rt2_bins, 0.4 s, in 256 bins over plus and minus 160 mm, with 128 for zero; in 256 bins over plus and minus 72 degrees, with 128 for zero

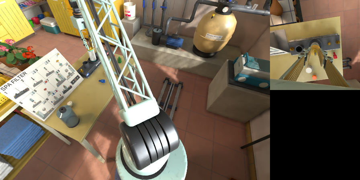R 766 -611 997, 1 0 -100, -28 -96 0, 33. Base. Camera 11 140 1623, 25 -57 -78, -92 -40 0

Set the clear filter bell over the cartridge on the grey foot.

0 116 161 177 128 129 130 171 128 128 128
